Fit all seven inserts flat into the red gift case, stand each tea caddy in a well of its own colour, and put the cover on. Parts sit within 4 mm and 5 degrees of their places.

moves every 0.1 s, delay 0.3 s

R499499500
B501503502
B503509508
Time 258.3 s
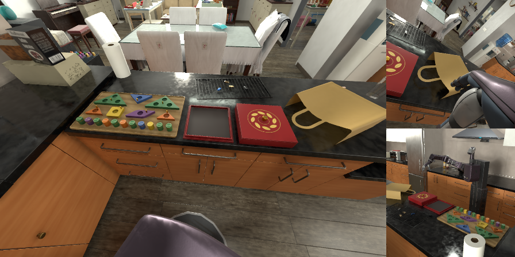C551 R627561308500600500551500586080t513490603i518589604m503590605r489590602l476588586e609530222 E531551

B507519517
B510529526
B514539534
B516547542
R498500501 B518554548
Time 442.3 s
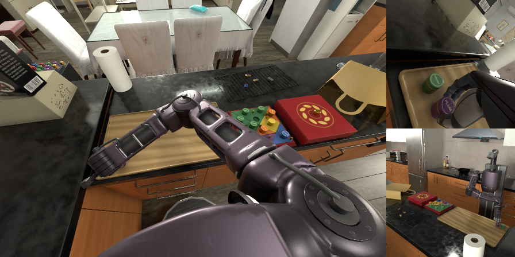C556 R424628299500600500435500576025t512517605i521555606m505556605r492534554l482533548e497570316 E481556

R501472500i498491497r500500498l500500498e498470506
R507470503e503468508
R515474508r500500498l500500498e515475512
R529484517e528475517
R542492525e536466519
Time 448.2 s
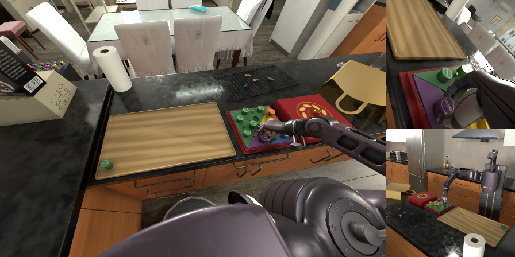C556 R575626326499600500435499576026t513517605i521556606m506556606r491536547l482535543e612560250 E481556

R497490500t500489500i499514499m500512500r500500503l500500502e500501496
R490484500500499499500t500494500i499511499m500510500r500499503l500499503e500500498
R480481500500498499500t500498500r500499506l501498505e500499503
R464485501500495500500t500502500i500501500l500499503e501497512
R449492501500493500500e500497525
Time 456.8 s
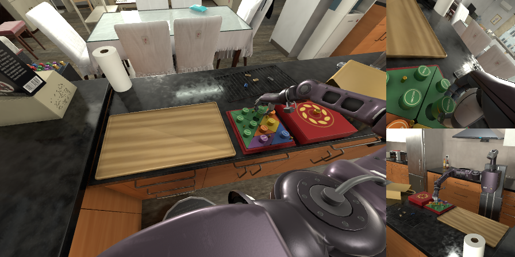C556 R578617356500600500435500576025t512519604i520557605m506557605r492534548l482534543e607551279 E481556

R498514503489500501500
R498516504489500501500
R498512502493500501500
R499507501498500500500
R499503500502500500500
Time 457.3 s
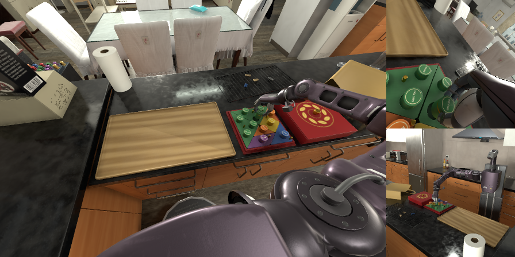C556 R577621357499600491435506576025t512519604i520557605m506557605r492534548l482534543e605554284 E481556

R499502498506500500500
R499503496508500500500
R499505496508500500500
R499505497507500500500
R499503498
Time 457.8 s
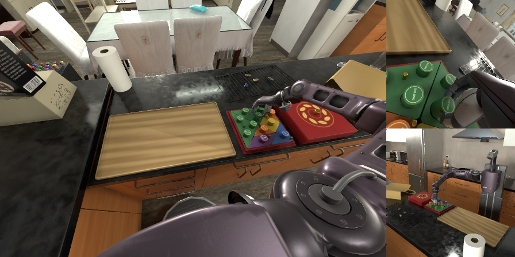C556 R577624357498600492435505576025t512519604i520557605m506557605r492534548l482534543e605554283 E481556

hold
hold
hold
R499500500t501507499i500497500m500497500r500501500
Rt500499500i500499500m500499500r500500499
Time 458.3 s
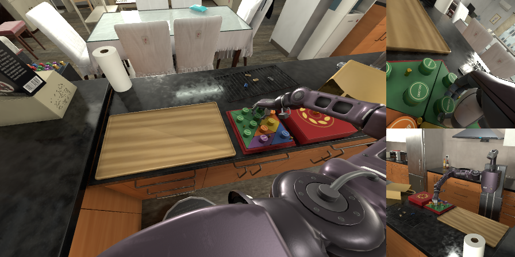C556 R577625356498600499435499576025t512519604i520557605m506557605r492534548l482534543e606553281 E481556

Rt500498500i500502500m500502500r500499500
Rt500496500i500504500m500504500r500499500
R498495500t500491500i500511500m500511500r500500502l500500501
R498490499t500492500r500500503l500500503
R499480499t500496500r500501504l500499502
R500474499r500500504l500499505
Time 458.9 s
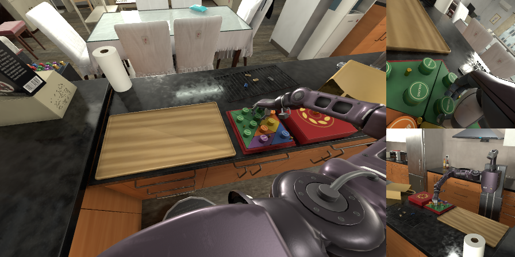C556 R577626356498600499435499576032t512515605i520560605m506560605r492534548l482534543e606553282 E481556

R506471500500504500500r500500503
R515473501500509500500r500500503
R529481501500516500500
R541489501500522499500r500500502
R553494502499529499500
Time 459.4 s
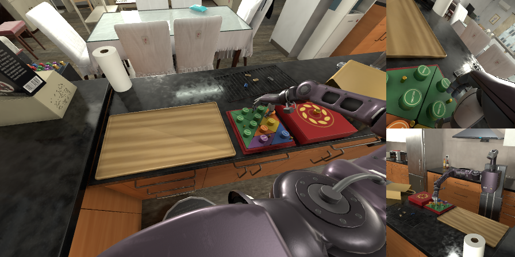C556 R580614357498600500439499580046t512510605i520569605m506569605r492534554l482533549e608550277 E481556

R561495502499533499500
R565496502500535499500
R566497502500536499500
R565499503500536499500e501506500
R565501503500535499500
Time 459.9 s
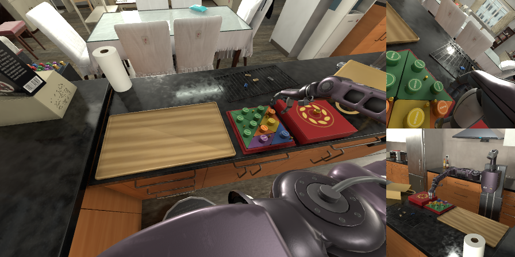C556 R602611357499600499476501597046t512510605i520569605m506569605r492534556l482533550e609547272 E481556

R562503503501534499500
R558504502500532498500
R547504502500526498500
R537503502500521498500
R524502501500514499500
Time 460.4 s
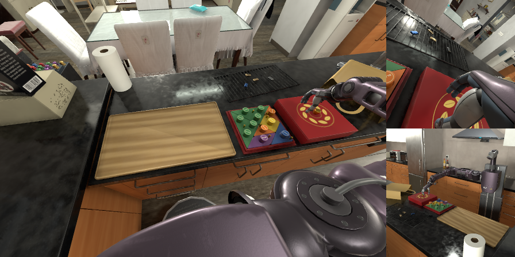C556 R633611359498600500532501595046t512510605i520569605m506569605r492534556l482533550e608550275 E481556

R515501500500509499500
R506501500500504499500
hold
R499500500
hold
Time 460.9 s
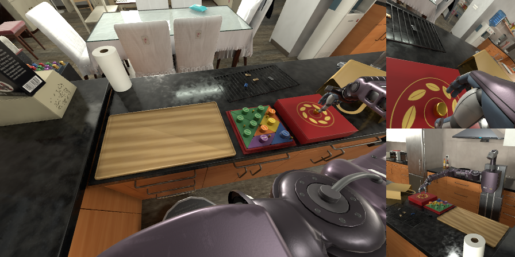C556 R647612359499600500556500583046t512510605i520569605m506569605r492534556l482533550e606552281 E481556

hold
R498507499t500505500i500495500m500495500
R498516499
R499521499t500505500i500495500m500495500
R499519500t500504500i500495500m500495500
R499512500t500504500i500494500m500495500
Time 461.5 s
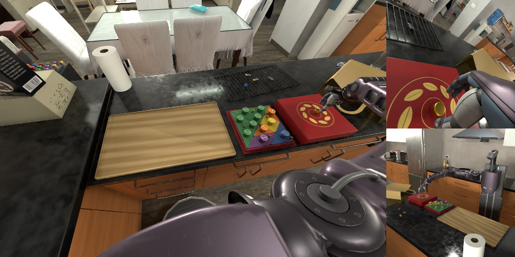C556 R648614359500600500557500582042t512512605i520566605m506566605r492534556l482533550e606553282 E481556

R498506500t500504500i500494500m500495500
Rt500505500i500494500m500495500
Rt500505500i500494500m500495500
Rt500505500i500494500m500495500
Rt500500499i500494500m500495500
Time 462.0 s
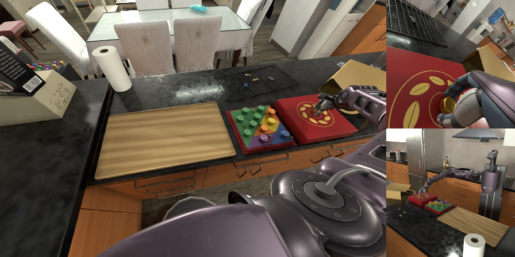C556 R648621359500600500557500582027t513518605i520558606m506559605r492534556l482533550e605555284 E481556

Rt500502499i499498499m500499499
Rt501513497i498494498m499496498r500500499
Rt502524493i498490496m499492496r500500497l501500498
Rt503529490i498487495m499488495
Ri498486495
Rm500487495r500500498l500500498
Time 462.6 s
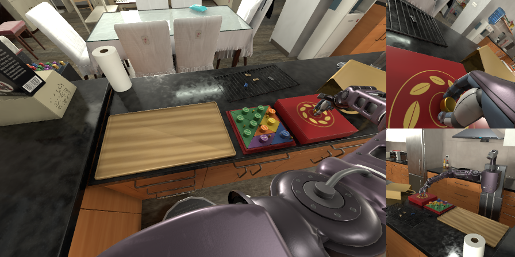C556 R648621359500600500557500582019t512521604i520553606m505554605r492534554l482533549e605555284 E481556

Ri498486495r499500498
Rr499500498l500500498
R498496499r500500498l500501498
R498493499
R498487499m499487494r500501498l500501498
R498481499
R498473499
R497469499r500501498l500501499
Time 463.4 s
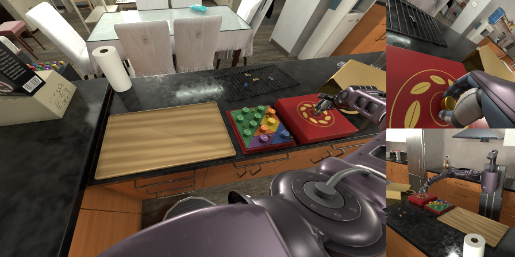C556 R648620359500600500557500582018t512523604i521552605m506554605r492534550l482534545e605554283 E481556

R492467498
R484469497
R473477495
R463486493
R453493491e506494480
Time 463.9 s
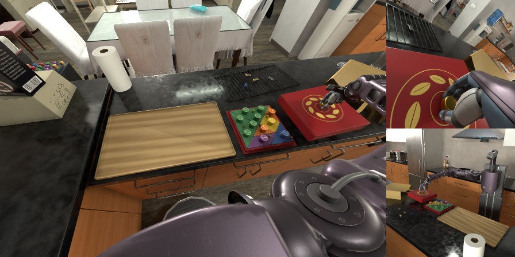C556 R646608359500600500557500582017t512523604i521552605m505553605r492535547l482535543e607550278 E481556

R447494490e505495482
R443495490e504498486
R442496490
R443499490
R443500490
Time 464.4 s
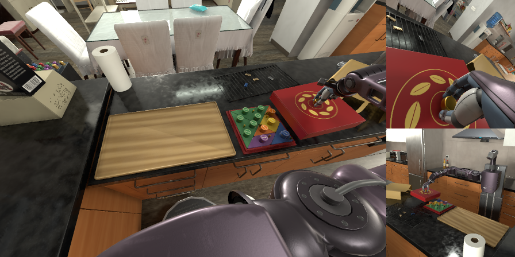C556 R627602355501600500557499582017t512523604i521552605m505553605r492535547l482535543e610547268 E481556

R442501490t504526490i497486494r500501500
R443502490
R445505490
R450507491
R458508493
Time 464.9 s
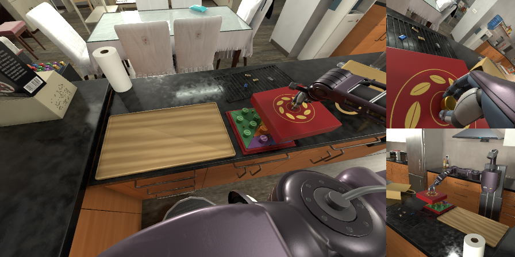C556 R601603351501600501557499582016t512523604i521552605m505553605r492536547l482535543e610547268 E481556

R466508494
R477506496
R485504497
hold
hold
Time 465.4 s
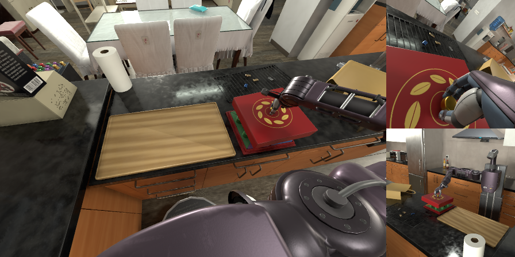C556 R581607347501600500557500582016t512523604i521552605m505553605r492536547l482535543e608549275 E481556

R499499499
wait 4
R499498499
hold
R499498499
Rt505526490i496486495
hold
hold
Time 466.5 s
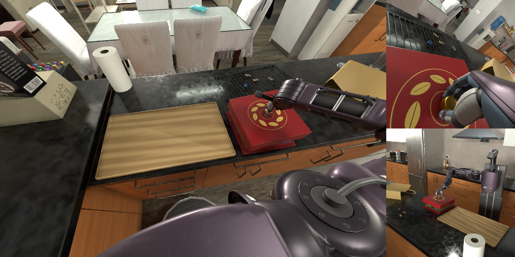C556 R579608347500600500557500582016t512523604i521552605m505553605r492536547l482535543e608550276 E481556

R501503502495502504500
R503509505491504508500
R504513506491503508500
R502514504494501504500
R501512501
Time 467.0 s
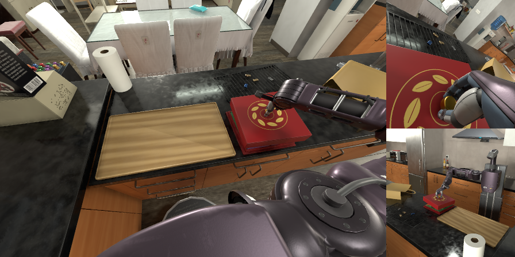C556 R579609347497600496558505582016t514523604i520552605m504552605r492536547l482535543e608550277 E481556

R499510500499500501500
R499506500t501526490m500490495
R499503500
R499501500
hold
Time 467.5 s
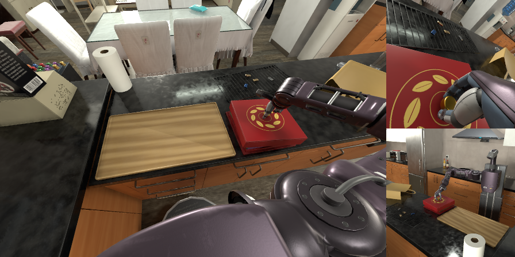C556 R580615348491599489559514580017t514522605i520552605m504552605r492536547l482535543e607551279 E481556

hold
hold
R498499498499497500500
R497499497498491502500
R497499496497489503500
R497499497t500527489i498486495
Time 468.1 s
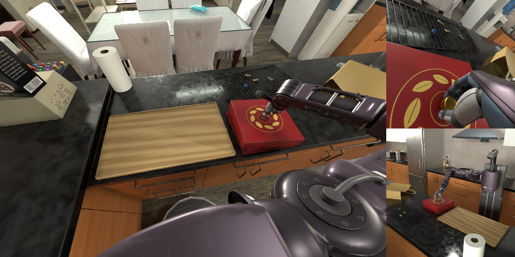C556 R580616348491599489558514580017t513522605i519552605m504552605r492536547l482535543e607551279 E481556

R497501497499497501500
R498503498
R498505498500499500500
R498505499501500499500
R498506498501500498500t499527490
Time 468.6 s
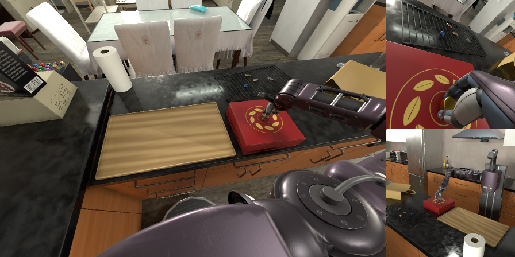C556 R579616347490599486549517585017t514522605i519552605m504552605r492536547l482535543e608550277 E481556

R498507498501500498500
R499499501499500500500
hold
hold
hold
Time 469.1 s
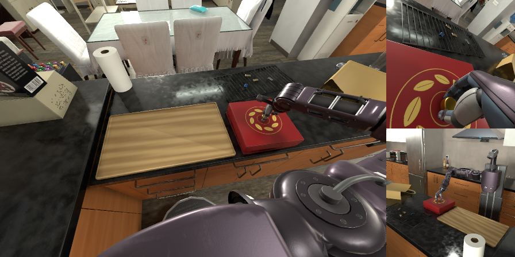C556 R579617347492599490550513586016t513522605i519552605m504551605r492536547l482535543e608550278 E481556

hold
Rt499527489
R499498499
R499496499
R499491499
R499484500
R499478500
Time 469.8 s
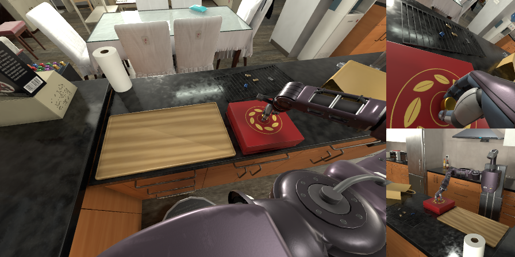C556 R579617347491599488550515585017t512522605i519552605m504552605r492536547l482535543e608550277 E481556

R499478500i499487496m500488494
R499481500
R499487499
R499492499t505525491
hold
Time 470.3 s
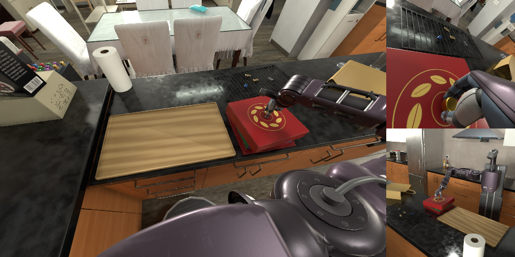C556 R579609347491599488550515586016t508523604i519551605m504553605r492536547l482535543e608549276 E481556

hold
hold
R498501500502507499500t506526490i498488495
R497502499503513498500
R496502499503515498500
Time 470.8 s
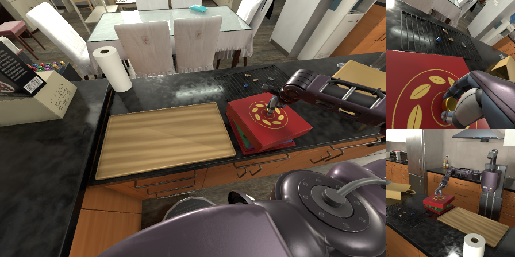C556 R579607347491599488550515586016t508523604i520551605m505553605r492536547l482535543e608549275 E481556

R497501499502512498500
R498500499501507499500
R499499499500503499500
hold
Rt506526490i498487495
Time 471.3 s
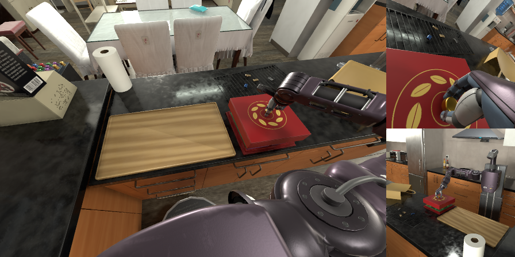C556 R578608347492599493565510575016t510523604i519552605m504553605r492536547l482535543e607550278 E481556

hold
R500501501499498501500
R502505503498495503500
R503510504497494504500
R503513503496496503500
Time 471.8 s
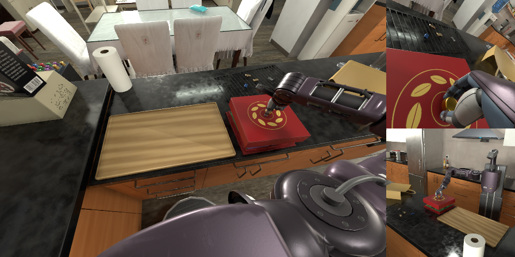C556 R578608347492599493565511575016t510523604i519552605m504553605r492536547l482535543e607550278 E481556

R501514502497499502500
R500512501
R499508500
R499504499
R499501499
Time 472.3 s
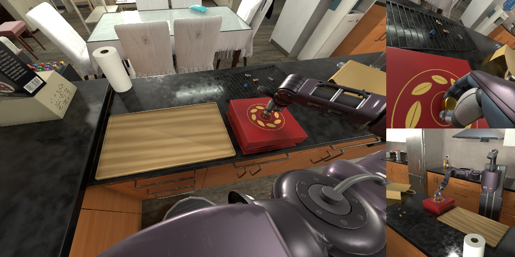C556 R579614349487598488560518578016t511523604i519552605m504552605r492536547l482535543e607551280 E481556

hold
hold
R499499500499499500500
R499499498498496502500
R498500497497493503500
R497500496497495503500
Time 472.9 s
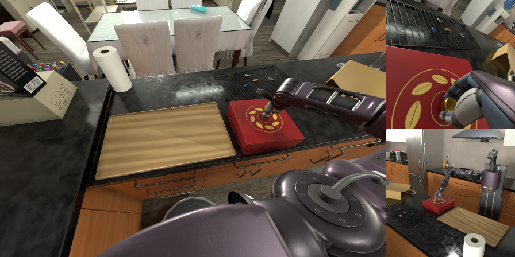C556 R579616349487599488560517578016t511523604i519552605m504552605r492536547l482535543e607551280 E481556

R497500496
R497501497
R498503498
R498505499500499499500
R498506499501499499500
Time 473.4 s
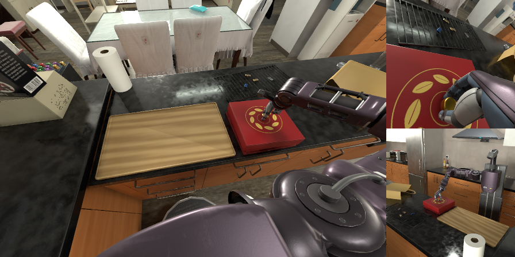C556 R579616347485598485555521581016t512522605i519552605m504552605r492536547l482535543e607551279 E481556

R498507498502500498500i499489497
R499499500499500500500
hold
R499499501498500501500
hold
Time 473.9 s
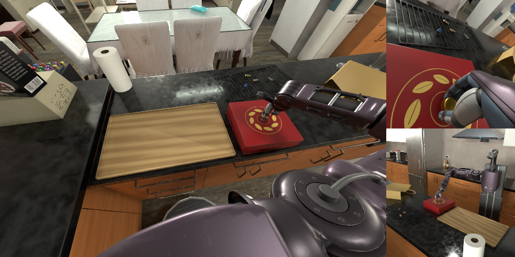C556 R579617348488599488555517582016t512522605i519551604m504551604r492536547l482535543e607551279 E481556

Rt502528489i499489496
hold
R498499499
R498496499
R499492499
R499484499
R499479499
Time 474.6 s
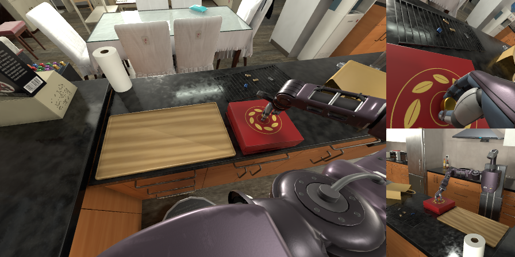C556 R578617347487598486555519581016t512522605i519551605m504551605r492536547l482535543e607551279 E481556

R499477500
R500480500
R499486500
R499492500
hold
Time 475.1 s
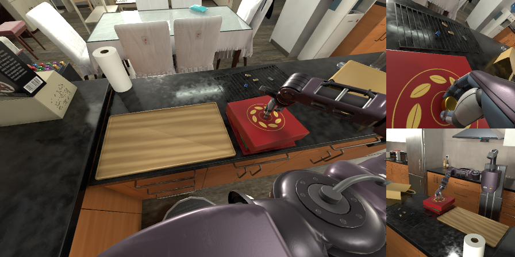C556 R579609347486598486555519581015t509523604i520551605m504551605r492536547l482535543e608549277 E481556

hold
hold
R498501498501504499500t506526490i498488496
R498502498502507499500
R498502498503508499500
R498500498502507500500
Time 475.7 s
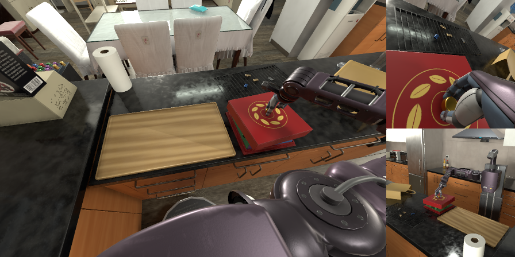C556 R579607347486598486555519581015t509523604i520551605m504552605r492536547l482535543e608549277 E481556

hold
R499499499t507526490
hold
hold
R499500500
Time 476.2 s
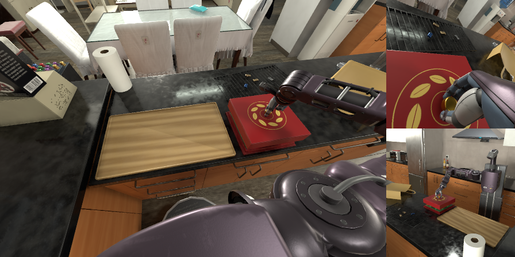C556 R578608347486598490563517576015t510523604i520551605m504551605r492536547l482535543e608549277 E481556

R500502500500499500500
R501505502499499501500
R503507504498500502500
R503509505497500502500
R503510505497500502500
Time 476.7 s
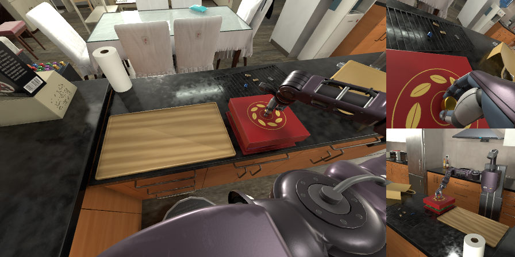C556 R578609347486598490563517576015t511523604i520551605m504551605r492536547l482535543e608550277 E481556

R502509504497500502500
R501508503
R501506502499500501500
R500504501
hold
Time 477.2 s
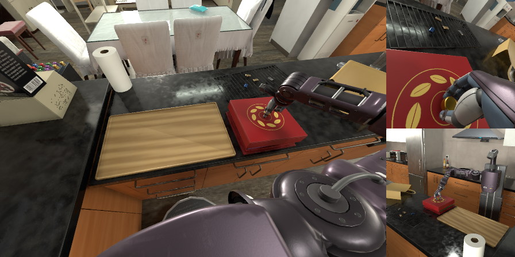C556 R580614349482597485562523575015t511523604i520551605m504551605r492536547l482535543e607551280 E481556

Rt507527489i497487495
hold
hold
R499498498500499500500
R498499496500498500500
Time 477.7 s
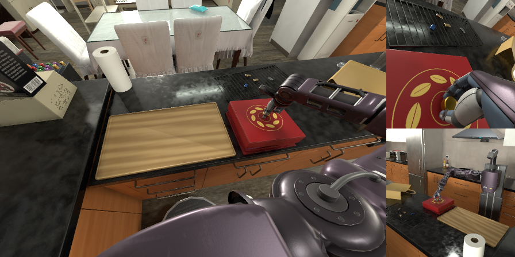C556 R580616350481597484562524575015t511523604i520552605m504551604r492536547l482535543e606551280 E481556

R496500494500497500500
R496500494
R496499495
R497499496
R497500496
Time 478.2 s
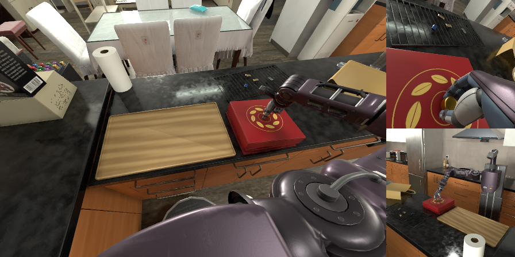C556 R579616348482597484559524577015t511523604i519552605m504551605r492536547l482535543e607551279 E481556

R498502497
R498503497501500499500
R498504497502501498500
R498504497503501498500
R498504498503501498500
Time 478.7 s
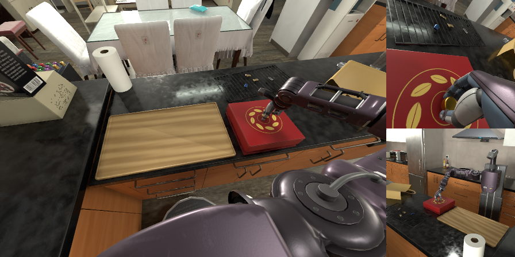C556 R579617347482597484559523577015t511523604i519552605m504552605r492536547l482535543e607551279 E481556

R498504498502500498500
R498503499502500498500
R499502499
R500501500
hold
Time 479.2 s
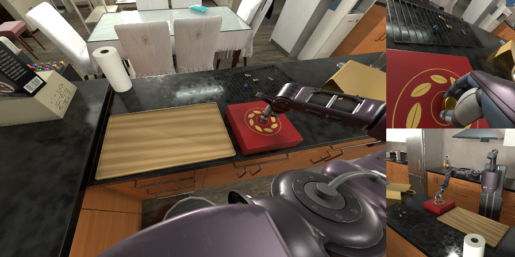C556 R578619347485598489560518578015t511523604i519552605m504552605r492536547l482535543e607551279 E481556

hold
R499500499t506521493i498490497m501492496
Rt502507498i499497499m500497499
Rt500499500i500501500m500501500
Rt500497500i500503500m500503500
Rt500495500i500506500m500506500
Rt501484500i501519501m500519501r500498502l500498502
Rt502481500i501529500m501528500r500497503l500499502
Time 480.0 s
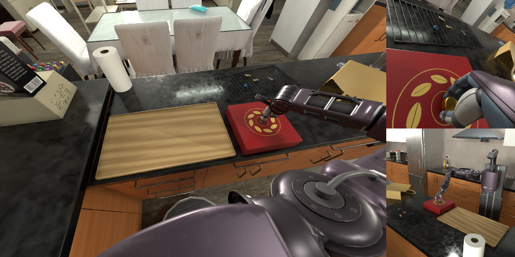C556 R578620347486598490560517578017t511522604i519552604m504552604r492536547l482535543e607551279 E481556

Rt502486500i500530499m502529499r500499505l500498505
R500503501500500500500t501494500i499524497m502523498r500500503l500499502
Ri499516497m502515498r500500502l501498503
Ri500507498m502510500r500500502l501499502
Ri501493502
